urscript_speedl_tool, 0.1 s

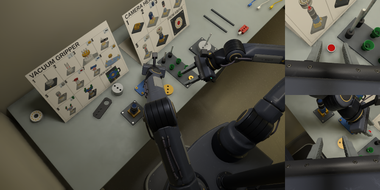R 236 849 481, -66 74 -11, -17 0 99, 46. L 119 1015 643, 10 67 74, 99 0 -14, 48. Base. Camera 1064, 5 91 42, 100 -6 0

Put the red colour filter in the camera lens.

speedl(in_tool([0.000, 0.000, 0.000, 0.00, 0.00, 0.00]), a=5) # right
rq_move(148) # right
speedl(in_tool([-0.035, -0.002, 0.064, 0.00, 0.00, 0.00]), a=5) # left
rq_move(163) # left
set_base([0.000, 0.000, 0.00])
